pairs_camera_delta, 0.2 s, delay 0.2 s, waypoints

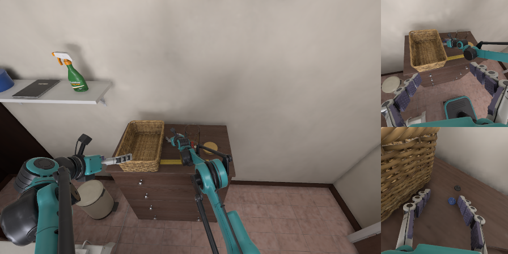R -131 73 1184, -35 -10 93, 91 -28 31, 72. L -282 117 620, 28 2 96, 96 -11 -27, 116. Camera 873, 0 -74 -68

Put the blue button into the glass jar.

R: position x=+0 y=+0 z=+0 rotation rx=-0.9 ry=+0.4 rz=-0.4 grip=-10 | L: position x=+0 y=-1 z=+1
